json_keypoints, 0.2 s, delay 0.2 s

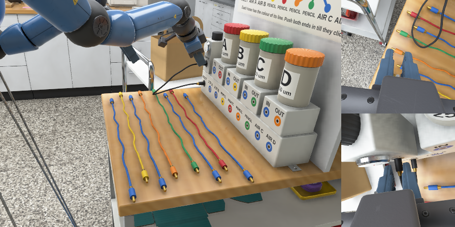R 660 213 133, 53 36 -77, 0 -91 -42, 17. L 428 246 139, 51 13 -85, 24 -97 0, 17. Base. Camera 286 -693 415, 26 85 -46, 96 -27 5
{"right": {"points": [595.9, 170.4, 225.0, 659.8, 229.9, 140.6, 659.6, 196.3, 124.9]}, "left": {"points": [366.6, 230.1, 240.7, 432.9, 227.4, 139.0, 423.8, 263.8, 139.0]}, "base": [0.0, 0.0, 0.000]}

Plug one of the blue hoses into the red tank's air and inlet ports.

{"right": {"points": [547.7, 151.6, 239.6, 621.0, 194.1, 152.1, 612.7, 156.9, 136.8]}, "left": {"points": [367.0, 230.3, 240.5, 433.3, 227.6, 138.8, 424.3, 264.0, 138.8]}}
